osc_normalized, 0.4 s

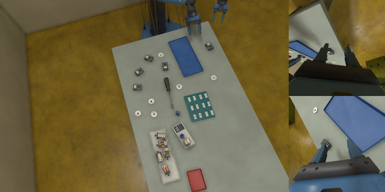R 516 -77 910, 61 -18 -77, -65 -67 -36, 64. L 513 136 889, 35 -36 -87, 71 70 0, 53. Base. Camera 1320 -875 2294, -39 15 -91, 53 84 -9

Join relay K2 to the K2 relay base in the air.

[0.137, 0.187, -0.050, -0.331, -0.128, 0.259, -0.36, 0.000, 0.000, 0.000, 0.000, 0.000, 0.000, -0.13, 0.000, 0.000, 0.000]
